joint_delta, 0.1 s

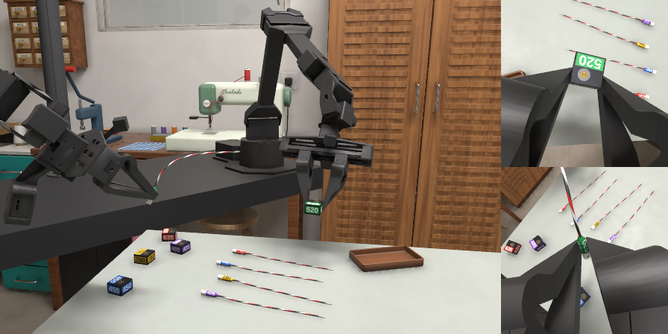R joints 34 24 91 55 42 94, 458 -69 946, 12 74 -66, 99 -11 5, 6. L joints 24 27 90 34 40 122, 532 181 902, 27 -51 -82, -86 -50 4, 24. Camera 964 -298 1108, -76 61 -23, 63 78 0

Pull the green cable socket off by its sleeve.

R486518465388555554494 L478500509478463559490
